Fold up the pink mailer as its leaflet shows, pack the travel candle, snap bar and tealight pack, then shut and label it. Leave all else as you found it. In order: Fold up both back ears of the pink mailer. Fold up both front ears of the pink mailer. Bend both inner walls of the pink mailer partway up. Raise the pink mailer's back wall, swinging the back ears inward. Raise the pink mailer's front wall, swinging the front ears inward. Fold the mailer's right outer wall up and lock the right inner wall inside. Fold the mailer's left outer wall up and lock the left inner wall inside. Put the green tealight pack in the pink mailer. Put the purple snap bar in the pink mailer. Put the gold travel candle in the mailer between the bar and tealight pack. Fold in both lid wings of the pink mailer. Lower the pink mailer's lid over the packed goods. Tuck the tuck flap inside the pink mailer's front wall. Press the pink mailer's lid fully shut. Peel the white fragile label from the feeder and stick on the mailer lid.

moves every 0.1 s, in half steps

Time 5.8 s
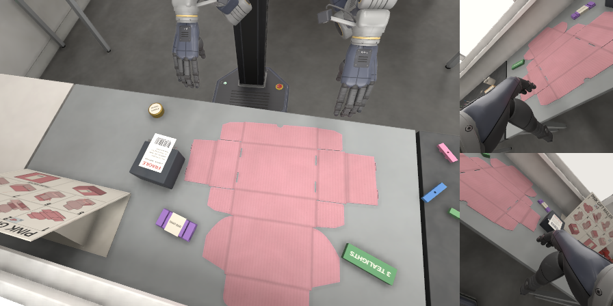C567 R458639379500600500483500401096t515488623i521606624m504606625r487607622l472604602e487642452 L559640347500600500517500598096t515512623i521394624m504394625r487393622l472396602e583643424

R499500503 L499498503
R499496503 L499494503
R499484503e500484500 L498484501e500486500
R498470501e500470500 L496470502e498470501
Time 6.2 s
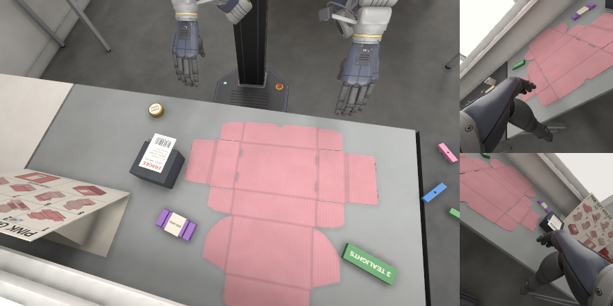C567 R458637379500600500483500401096t515488623i521606624m504606625r487607622l472604602e487640451 L560638347500600500517500599096t515512623i521394624m504394625r487393622l472396602e583642423

R497458503e499460498 L497458503e500460500
R497450503e503454492 L497448503e504454494
R499450503e506452493 L499448503e504454494
R498456501e503458497 L499456503e501458497
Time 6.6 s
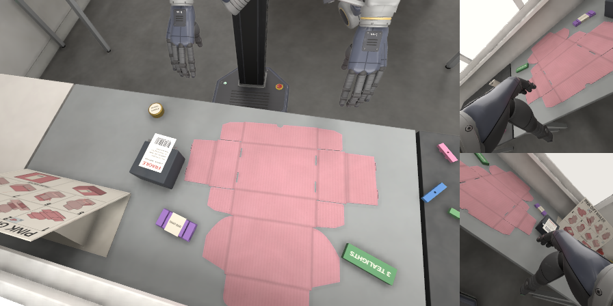C567 R458626379500600500483500401096t515488623i521606624m504606625r487607622l472604602e488630450 L559627347500600500517500599096t515512623i521394624m504394625r487393622l472396602e584632423

R498460501e500460500 L499460503e500460500
R499458503e499458498 L499456503e499458498
R499458503e500460500 L499456503e500458500
R497458503e500458500 L498458501e500458500
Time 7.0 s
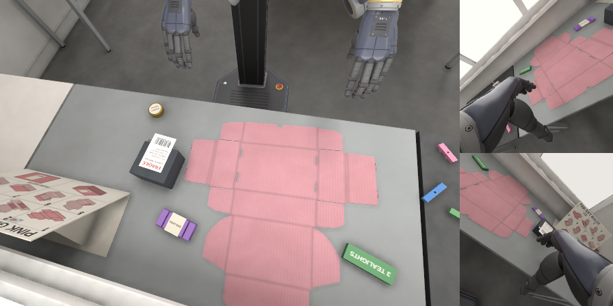C567 R458617379500600500483500401096t515488623i521606624m504606625r487607622l472604602e488621450 L559618347500600500517500598096t515512623i521394624m504394625r487393622l472396602e584623422

R497460503e500460500 L498460501e498460501
R498460501e500460500 L499460503e498460501
R498462501e498460501 L499460503e499460503
R499468503e494464507 L497466503e496464506
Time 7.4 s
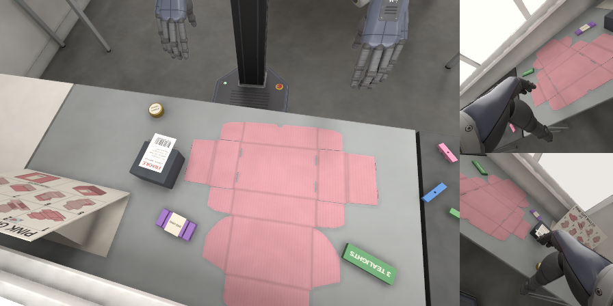C567 R458609379500600500483500401096t515488623i521606624m504606625r487607622l472604602e488612450 L560610347500600500517500599096t515512623i521394624m504394625r487393622l472396602e584614423

R499480503e495476509 L497478503e496476506
R497492503
hold
hold
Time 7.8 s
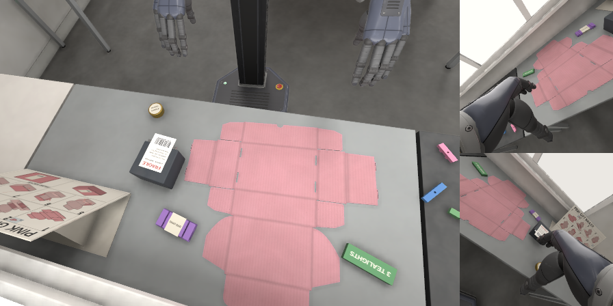C567 R458607379500600500483500401096t515488623i521606624m504606625r487607622l472604602e487610452 L559608347500600500517500599096t515512623i521394624m504394625r487393622l472396602e583611424

hold
hold
B501501500
R499498503 B504507499
B510516496
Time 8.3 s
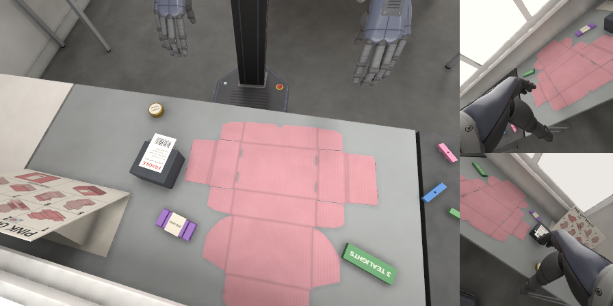C567 R458607378500600500483500401096t515488623i521606624m504606625r487607622l472604602e488609451 L560608347500600500517500598096t515512623i521394624m504394625r487393622l472396602e584611423

B517525494
B522534493
B527541492
B531547490
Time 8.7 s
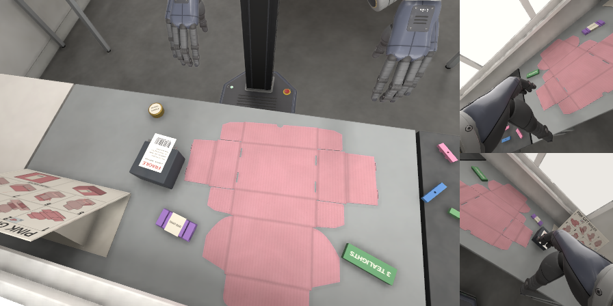C567 R468607367500600500481500402096t515488623i521606624m504606625r487607622l472604602e500609439 L569608334500600500519500598096t515512623i521394624m504394625r487393622l472396602e595611409

B534550489
B535553488
B536554488
B536554488
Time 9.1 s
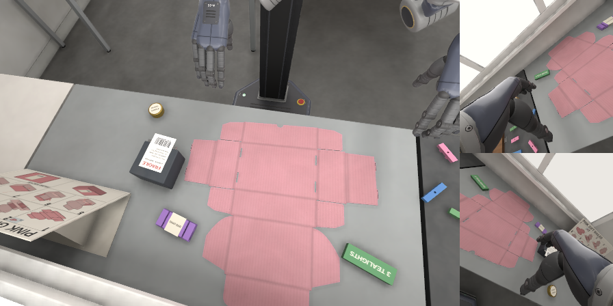C567 R485607349500600500477500403096t515488623i521606624m504606625r487607622l472604602e518609420 L584608312500600500523500597096t515512623i521394624m504394625r487393622l472396602e613611386

B534552488
L497498503 B532549489
B529544491
B524537492
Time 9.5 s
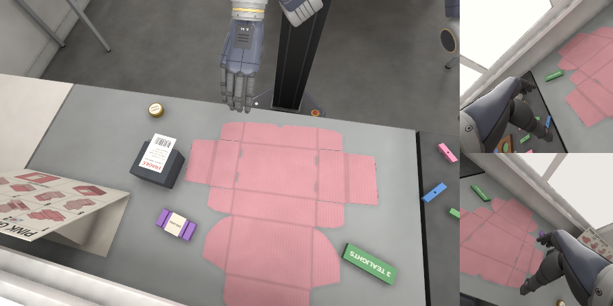C567 R500607331500600500474500403096t515488623i521606624m504606625r487607622l472604602e535609401 L598608290500600500526500597096t515512623i521394624m504394625r487393622l472396602e628611365

B519529493
B514521495
B508512498
hold
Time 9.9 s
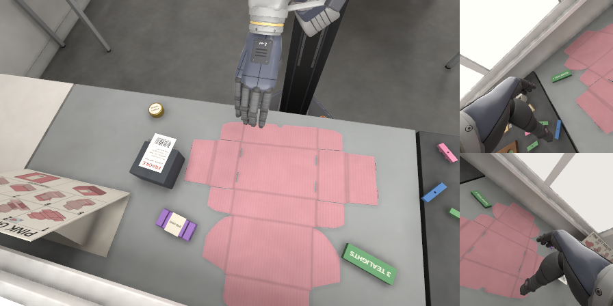C567 R506607323500600500473500404096t515488623i521606624m504606625r487607622l472604602e543610393 L604608281500600500528500596096t515512623i521394624m504394625r487393622l472396602e635611355

hold
B500500500
Li499500500m500504500
Li498500500m500524497r500516501l500505502
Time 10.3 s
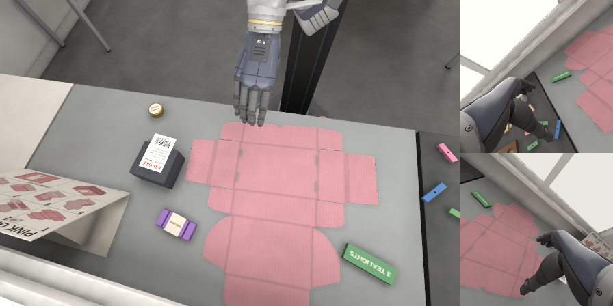C567 R505607324500600500473500404096t515488623i521606624m504606625r487607622l472604602e543609393 L603608282500600500528500596096t515512623i521394624m504395625r487393622l472396602e635611355

Li496500500m501550480r500543492l502529507
Li495500500m502554456r502561465l506557491
Lm502533457r503546448l507557463
Lm501511475l504531455
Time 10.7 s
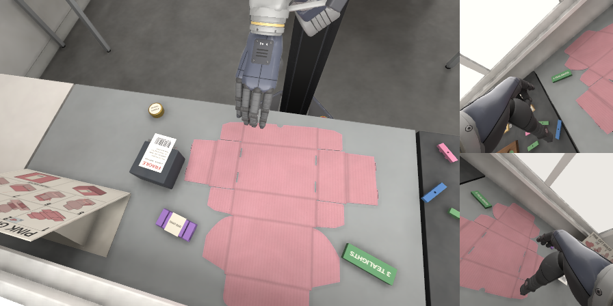C567 R506607323500600500473500404096t515488623i521606624m504606625r487607622l472604602e543609393 L604608281500600500528500596072t515512623i516396624m506454585r489457588l478455592e635611355

Lm500502493l500507469
Lm500501495l500500490
Lr500500496l501500495
Ri499500500m500496500 Ll501499497
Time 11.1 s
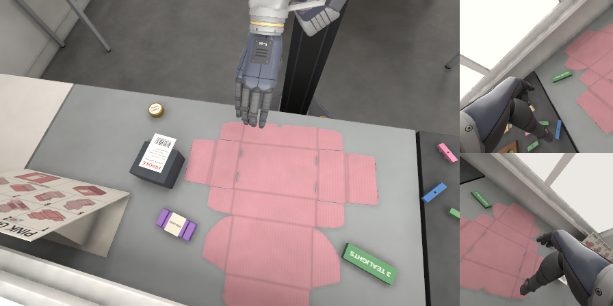C567 R506607323500600500473500404096t515488623i521606624m504606625r487607622l472604602e543609393 L603608281500600500528500596071t515512623i515396624m506456575r490460569l479462562e635611355

Ri497500500m500476497r500484501l500495502 Lr500500498l501500498
Ri496500500m501450480r500456492l502471507 Lr500500499l500500499
Ri495500500m502446456r502439465l506443491
Rm502467457r503454448l507443463
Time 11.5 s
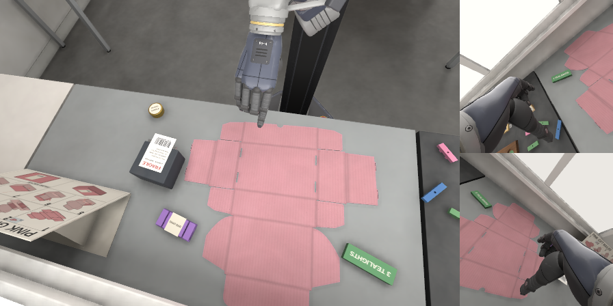C567 R506607323500600500473500404077t515488623i517605624m505555603r488559610l474570608e543609393 L603608281500600500528500596071t515512623i515396624m506457574r490460566l479461559e635611355

Rm501489475l504469455
Rl500493469
Rm500499495l500500490 Ll500500501
Rr500501496l501501495
